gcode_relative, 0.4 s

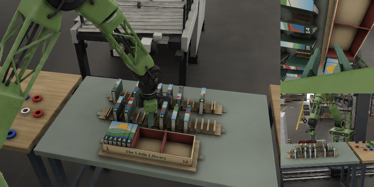R 758 -64 101, 0 0 -100, -49 -87 0, 42. Base. Camera 199 -758 933, 48 64 -61, 77 -63 -6

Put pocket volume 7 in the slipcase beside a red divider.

G91 G1 X35.4 Y-3.7 Z-0.8 A-0.2 B0.0 C-35.5 S42.5
